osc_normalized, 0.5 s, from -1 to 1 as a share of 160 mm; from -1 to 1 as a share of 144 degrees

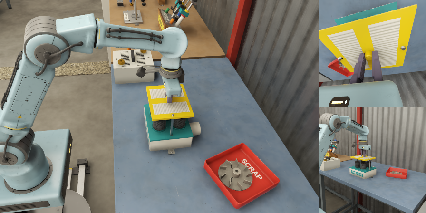R 580 51 170, -1 1 -100, -1 100 1, 16. Base. Camera 437 -581 715, 13 72 -68, 99 -15 3

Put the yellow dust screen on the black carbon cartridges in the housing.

[-0.010, -0.002, -0.023, 0.000, 0.000, 0.000, 1.00, 0.000, 0.000, 0.000]
